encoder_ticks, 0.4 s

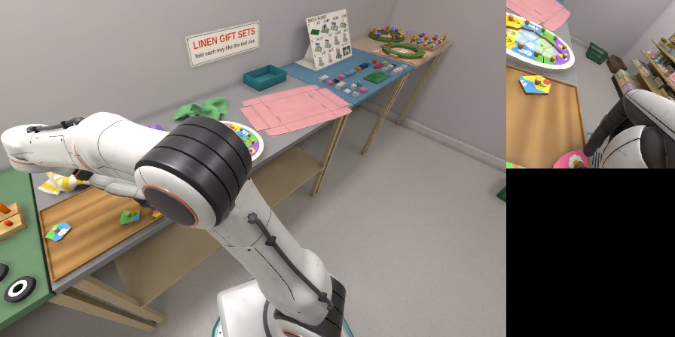R joints -48 26 85 -69 131 100, 450 291 52, -1 -6 -100, -14 -99 6, 6, tips 22 47 177, 22 86 178, 9 62 106, -14 57 94, -30 56 85. Torso joints 357. Base. Camera 16 133 583, 64 -21 -74, -31 -95 0
1497,2339,3010,1258,3541,3187,6,22,47,177,22,86,178,9,62,106,-14,57,94,-30,56,85,357,0,0,2048

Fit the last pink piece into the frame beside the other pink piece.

1496,2345,3021,1278,3513,3212,0,22,53,176,22,82,178,8,62,105,-14,57,93,-30,56,84,357,0,0,2048
